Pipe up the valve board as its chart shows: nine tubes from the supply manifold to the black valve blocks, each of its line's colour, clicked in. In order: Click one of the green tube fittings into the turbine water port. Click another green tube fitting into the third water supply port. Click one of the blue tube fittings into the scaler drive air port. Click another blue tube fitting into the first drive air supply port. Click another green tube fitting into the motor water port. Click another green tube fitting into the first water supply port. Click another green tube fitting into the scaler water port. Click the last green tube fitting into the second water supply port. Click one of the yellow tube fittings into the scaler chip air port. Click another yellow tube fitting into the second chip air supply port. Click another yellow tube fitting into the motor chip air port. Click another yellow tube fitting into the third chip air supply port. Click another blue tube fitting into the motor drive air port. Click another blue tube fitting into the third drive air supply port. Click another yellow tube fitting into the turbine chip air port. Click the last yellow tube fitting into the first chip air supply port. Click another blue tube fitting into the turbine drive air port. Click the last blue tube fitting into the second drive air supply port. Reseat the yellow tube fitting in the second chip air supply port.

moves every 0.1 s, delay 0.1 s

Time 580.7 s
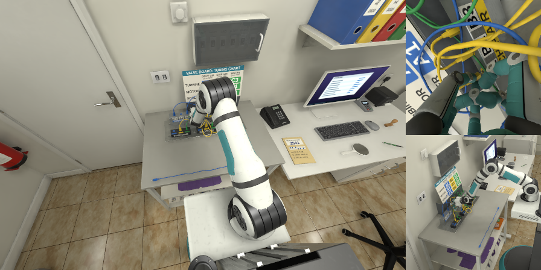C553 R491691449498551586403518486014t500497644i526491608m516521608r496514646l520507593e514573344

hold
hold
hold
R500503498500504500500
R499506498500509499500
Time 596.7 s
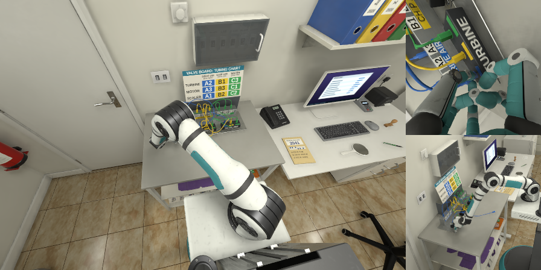C553 R449708413513562577403524496016t500492646i526492608m516521608r491509645l520507593e483583328

R502505500499498499500t500521485
R500505499499508500500
R499505499499512500500
R499505499499513499500t500508496
Rt500513493
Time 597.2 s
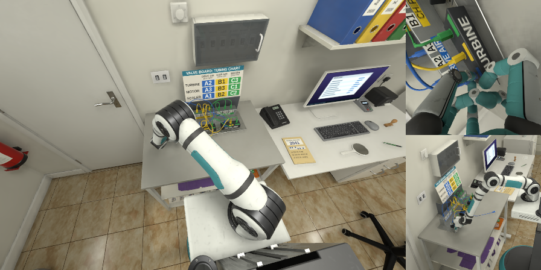C553 R449708413514562577403525497015t500493645i526492608m516521608r490509645l520507593e482584328

R501505499499503500500t500518489
Rt500524484
Rt500526481
hold
R500503500499505500500
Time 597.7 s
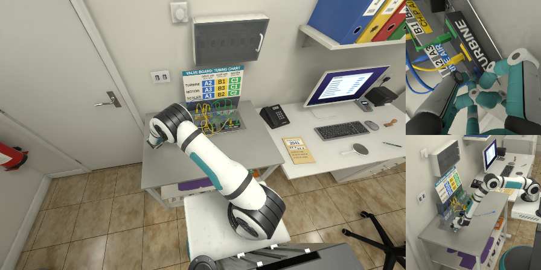C553 R449709413520562576403526505015t500494646i526492608m516521608r490510646l520507593e481587327

R499502500499509500500
R500502500499502500500
R502502499499492501500
R503502499500487501500
R504502500500486500500
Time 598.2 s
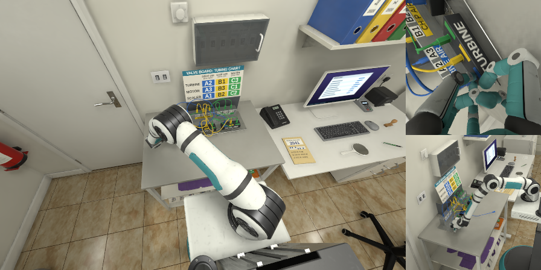C553 R449709413520563575403525504015t500495646i526492608m516521608r491512646l520507593e482586328

R503502500499485500500
R503502500499487500500
R501502500499498500500
R498502500499508500500
R497502500500512500500
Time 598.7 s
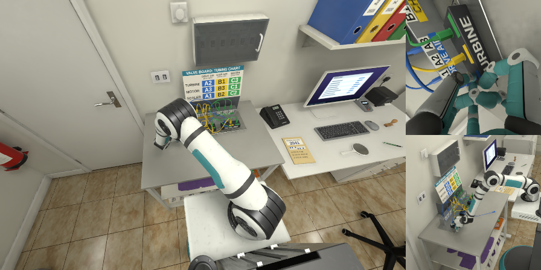C553 R450709413508563578404526489015t500496645i526492608m516521608r491512646l520507593e484583329

R497502500500512500500
R498502499499508500500
hold
hold
R501500499500500502500
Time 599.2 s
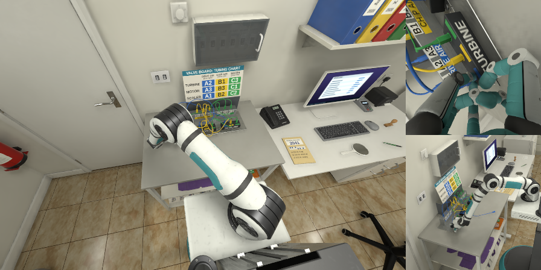C553 R449709413521563575404526505014t500496645i526492608m516521608r491512646l520507593e481587327

R502498499500500504500
R502496499
R501495499500500503500
hold
hold
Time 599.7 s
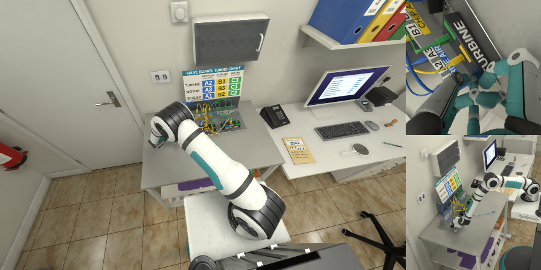C553 R450708413518564575402521505014t500497645i526492608m516521608r493513646l520507593e482584327

hold
R500497499t500481506r496506500
Rt500484503r495507500
Rt500484503r495507500
Rt500484501r496505501
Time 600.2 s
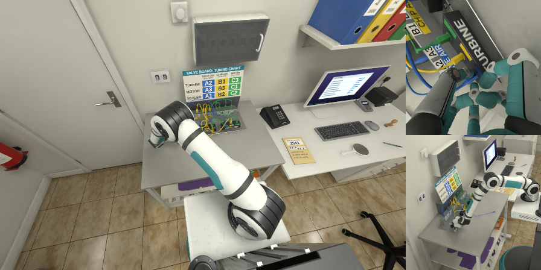C553 R449708413517564575402521505028t500482648i526492608m516521608r489518646l520507593e483584327

Rt500496499r499499501
Rt500502498r500497501
Rt500508497
hold
Rt500503499
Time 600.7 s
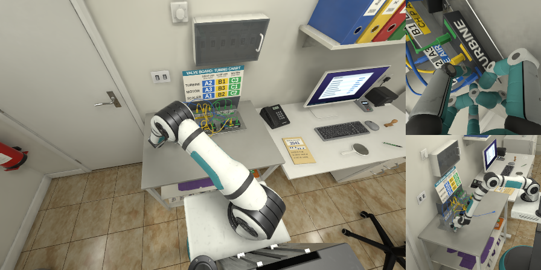C553 R450708413517564575402521505028t500482646i526492608m516521608r488517647l520507593e483584327

hold
hold
R501495492500498499500
R501490483499495499500
R503486477496490500500
R508486474494486500500
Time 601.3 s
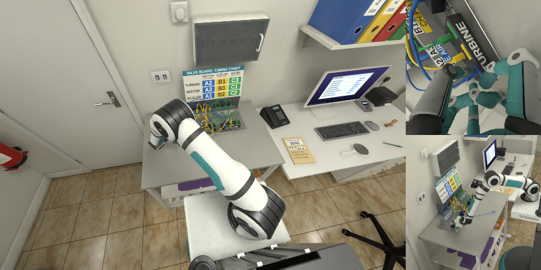C553 R450705407512565575403522496027t500483645i526492608m516521608r488517647l520507593e484577324

R513487473492485500500
R517489474491485500500
R521490477490485500500
R524492478489485500500
R526494480489486500500
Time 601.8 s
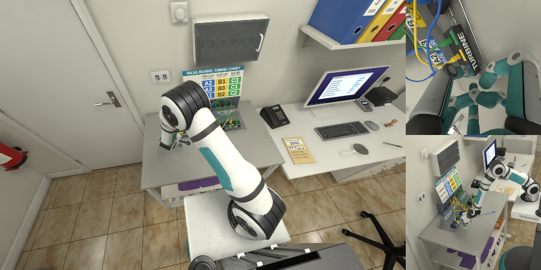C553 R459700393492577563409519464027t500483645i526492608m516521608r488517647l520507593e496560321

R527495481489487500500
R528496483488487499500
R529497485487487498500
R529498486488487497500
R528498486489488496500
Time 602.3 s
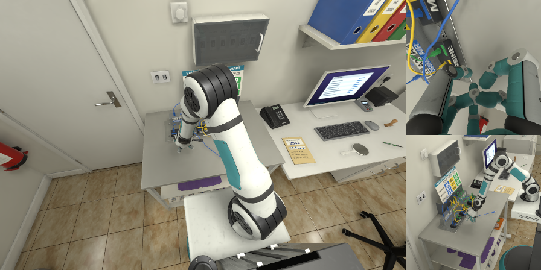C553 R473698384481589541421511439027t500483645i526492608m516521608r488517647l520507593e510551322

R525498488490489495500
R523499490491489495500
R522500491492489494500
R523500490492488492500
R523500490492487491500
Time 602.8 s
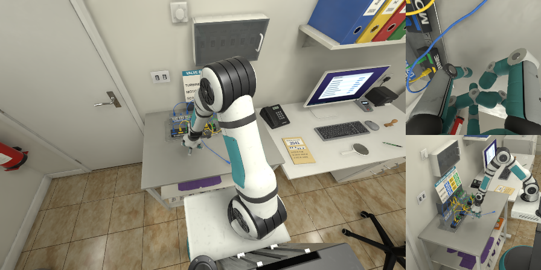C553 R484698378484596523436508424027t500483645i526492608m516521608r488517647l520507593e517548322

R522500491492487490500
R521499491493488489500
R520499491494488489500
R519499491494487489500
R518500492494487489500
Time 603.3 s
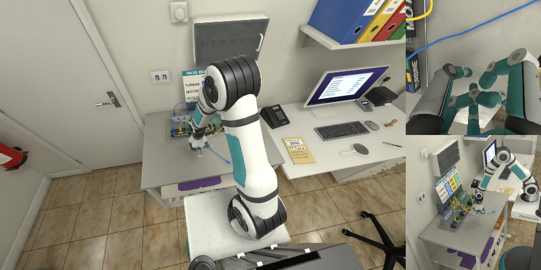C553 R496698373500600508458507410027t500483645i526492608m516521608r488517647l520507593e519548322

R517500492494488488500
R517500491495488488500
R517500492496488488500
R517500492496488488500
R516501492495488488500
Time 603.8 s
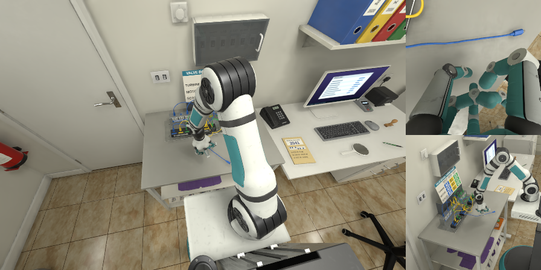C553 R507699368524597501485504401027t500483645i526492608m516521608r488517647l520507593e516549324

R516501491495488487500
R516502491496488487500
R516502492496488488500
R517503492495489488500
R518503492495489487500
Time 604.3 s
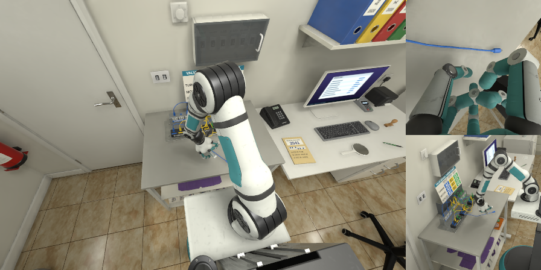C553 R515700365544590500506498400027t500483645i526492608m516521608r488517647l520507593e513552325

R517504492496489487500
R517506492496489487500
R519507492495489487500
R519509493494489487500
R518511495495492489500
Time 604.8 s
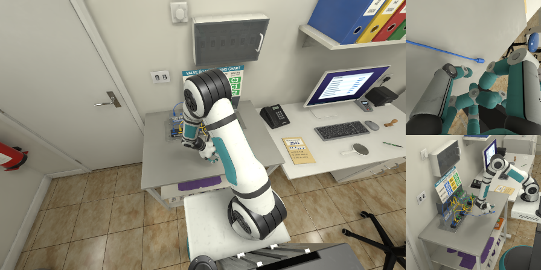C553 R527704361566575505526483405027t500483645i526492608m516521608r488517647l520507593e505561329

R515512496497497493500
R510509497498500497500
R505504499
hold
hold
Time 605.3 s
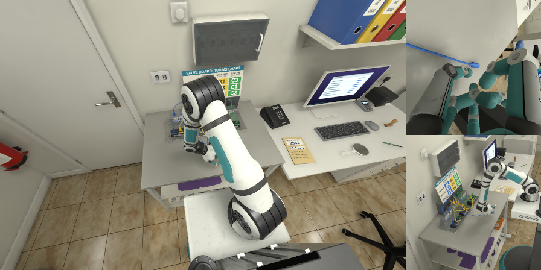C553 R531708360571571504527478406027t500483645i526492608m516521608r488517647l520507593e503566333

R502500502500506500500
R504501505500512500500
R505501506500514500500
R505501505500514500500
R504501505500514500500
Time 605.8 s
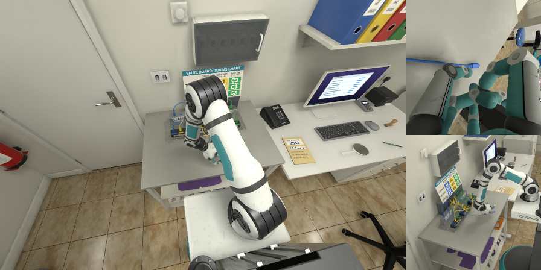C553 R532708362570571492511478403027t500483645i526492608m516521608r488517647l520507593e506568336

R505502505500514500500
R509505503501514500500
R514509500501514500500
R518512498500514500500
R518513497500513501500
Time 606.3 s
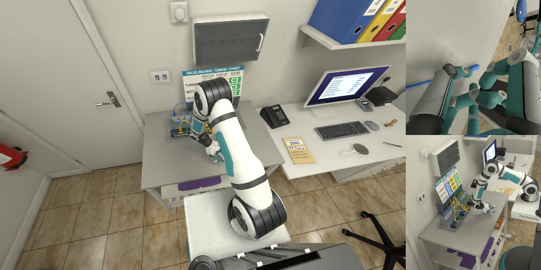C553 R538712363565570471482478404027t500483645i526492608m516521608r488517647l520507593e513574344

R515511496500507501500
R512508495500502500500
R508506495
R506503497
R504501498
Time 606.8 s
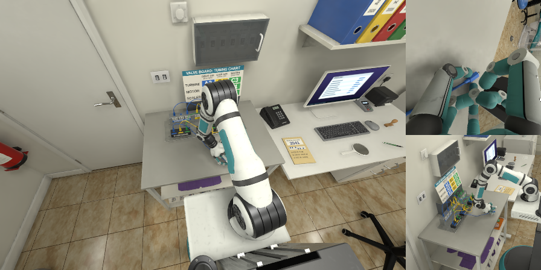C553 R543717361563571467475478406027t500483645i526492608m516521608r488517647l520507593e516578347

hold
hold
hold
Rt500513498r506491498
Rr508489495
Rt500511499r508488495
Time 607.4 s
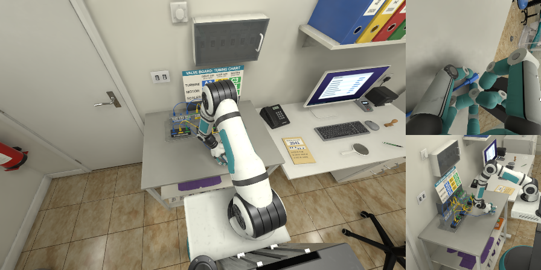C553 R543717361563571467475478406018t500491645i526492608m516521608r492512646l520507593e517578347

Rt500509497r509487492
Rt500515492r508486491
Rt500520486
hold
Rt500516488
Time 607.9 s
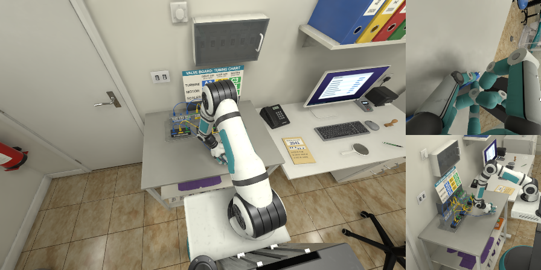C553 R543717361563571467475478406014t500496645i526492608m516521608r495514646l520507593e517578347

Rt500514489
hold
hold
R500490500502501501500
R499480501504502502500
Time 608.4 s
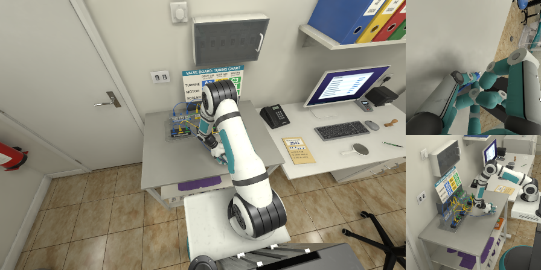C554 R543716361562571468475479406014t500496644i526492608m516521608r495514646l520507593e517576346

R497471503507504505500
R495467505510506507500
R492466509512507508500
R488468512513507510500
R485472514513507510500
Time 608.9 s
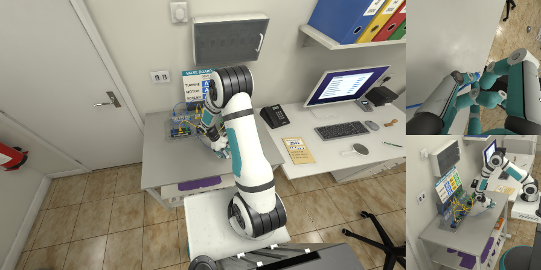C553 R538699366548584477467493406014t500496644i526492608m516521608r495514646l520507593e523556334

R484475515513508510500
R483478516513508511500
R482480518513507512500
R481482518512507512500
R480483519512507512500
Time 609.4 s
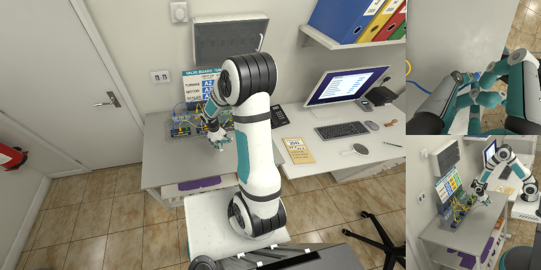C553 R527688376527596494453507412014t500496644i526492608m516521608r495514646l520507593e528545323

R479485520512507512500
R479486520512507512500
R478488521511508513500
R477488522511508513500
R476489523512507513500
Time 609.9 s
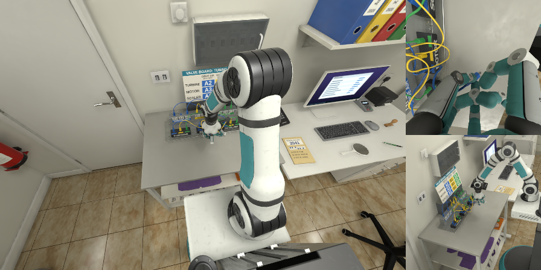C553 R515681387507599511440512421014t500496644i526492608m516521608r495514646l520507593e530541318

R475490523512507513500
R474490524511507513500
R472491526512507512500
R470492527512508512500
R469492528513508512500
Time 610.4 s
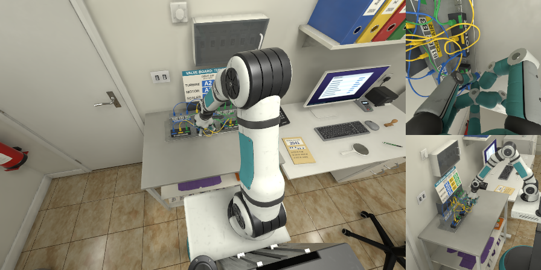C553 R499676401487594532427513433014t500496644i526492608m516521608r495514646l520507593e529541317

R467493531513507511500
R465495531513507510500
R469497528512506508500
R473498524510505505500
R474498522508505504500
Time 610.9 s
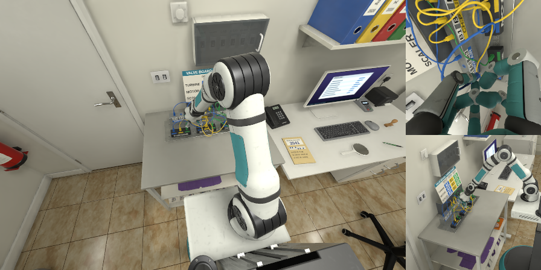C553 R479674420477580556416513447014t500496644i526492608m516521608r495514646l520507593e522547323

R471502526509507504500
R467506531510507503500
R468512532509507502500
R473515530508507502500
R480518524506506501500
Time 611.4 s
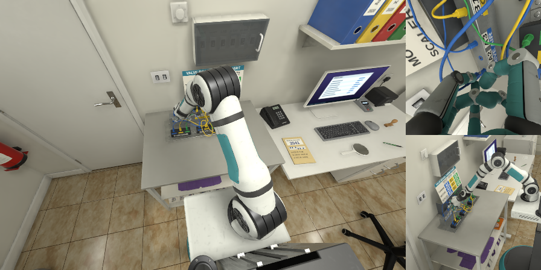C553 R464678435481570569410515459014t500496644i526492608m516521608r495514646l520507593e512557330

R486520517504505501500
R492519512503503500500
R497516508501501500500
R500509503
R501502500
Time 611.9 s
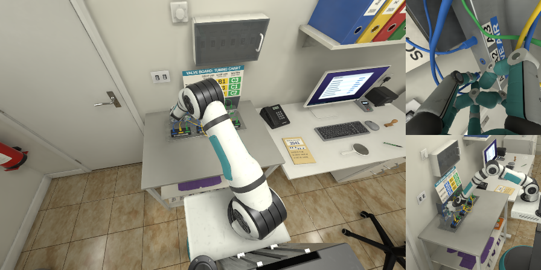C554 R458688443485566574407517466014t500496644i526492608m516521608r495514646l520507593e504571337

hold
hold
hold
hold
hold
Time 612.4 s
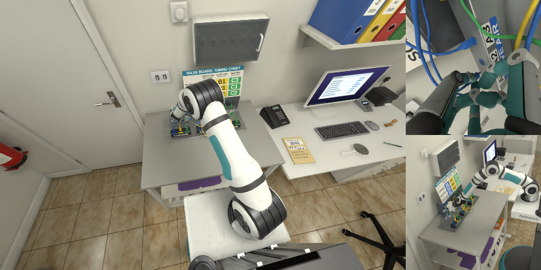C553 R458688443485566574407517466014t500496644i526492608m516521608r495514646l520507593e504572337

hold
hold
hold
hold
R507501500501500500500
R513503501502499499500
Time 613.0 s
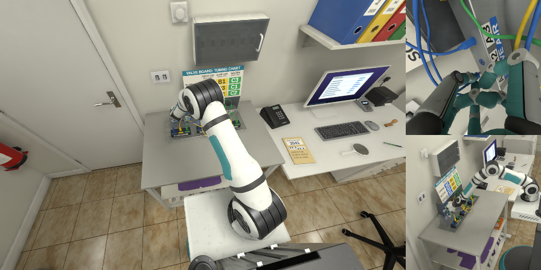C553 R459688443485566574407517466014t500496644i526492608m516521608r495514646l520507593e505572338

R512504501
R508503500
R504503500
R502503500
R501503499
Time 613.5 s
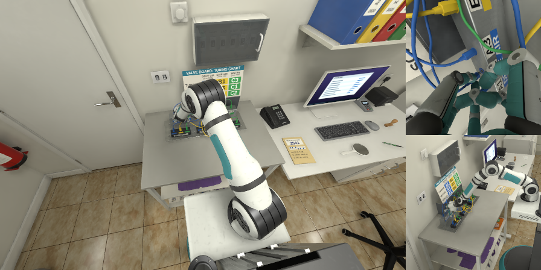C553 R462691444485565574408518465014t500496644i526492608m516521608r495514646l520507593e506572339

R501503499
R501502499
hold
hold
R500503498500505500500
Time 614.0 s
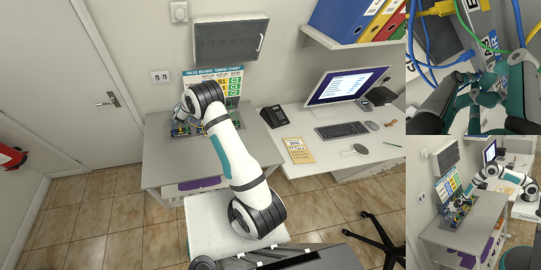C553 R462692444485565575408518465014t500497644i526492608m516521608r495514646l520507593e505573340

R499505498500509499500
R498506497500510498500
R498507497500509497500
R500508497500500497500
R502507498499491498500
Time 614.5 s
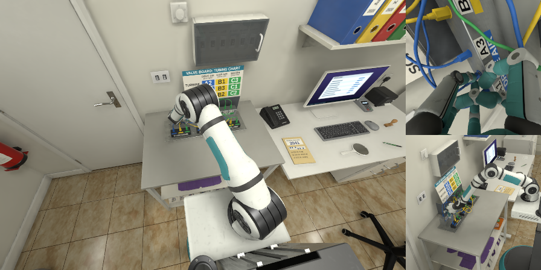C553 R461693444496564577405522476014t500496644i525491608m516521608r494514646l520507593e501576339

R504507499499488499500
R504507499499487499500
R504507499499486499500
R504507499499488499500
R502507498499498499500
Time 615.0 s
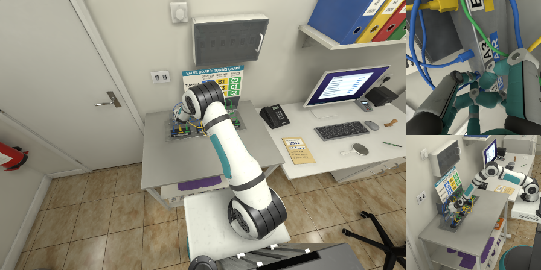C553 R462694444480564574414524455015t500495645i526492608m516521608r493512646l520507593e506575341

R500507498499508499500
R498507498499512499500
R498505498500512499500
R500504497500508499500t500501499
Rt500504496
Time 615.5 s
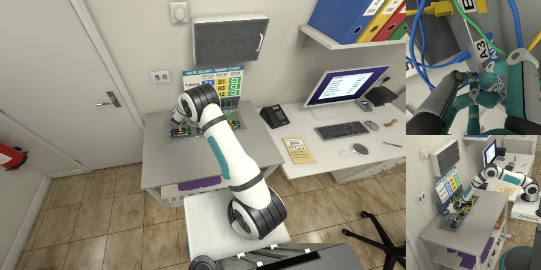C553 R461695444492564576408525469014t500495645i526491608m516521608r493512646l520507593e502577340

R501504499499501500500t500508493
Rt500511491
Rt500516488
Rt500520485
R502501498499501502500
R503499498499501503500
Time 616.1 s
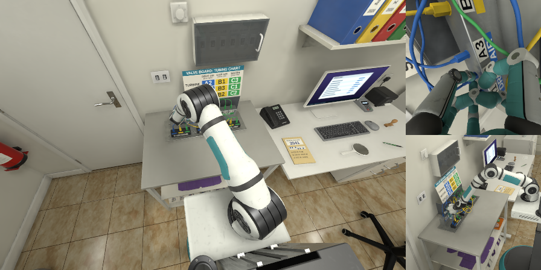C553 R461695443493564576408525470015t500494644i526491608m516521608r492511645l520507593e502577340

R502498499499501503500
R502497498499500503500
hold
hold
R501498498
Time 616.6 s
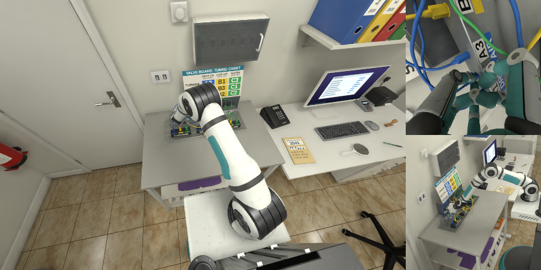C554 R462694443490565575407521470015t500495644i526491608m516521608r494513646l520507593e503576339

hold
Rt500493500r499501498
Rt500488500r495507500
Rt500487500
Rt500487500r494507500
Rt500495501r497502501
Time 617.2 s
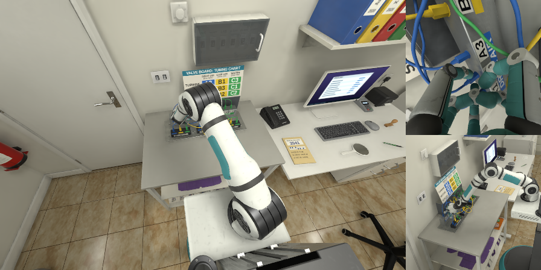C553 R462694443490565575407521470028t500482643i526491608m516521608r489519645l520507593e503576339

Rt500500502r499498501
Rt500503502
hold
Rt500501501r500498500
hold
Rr500499500
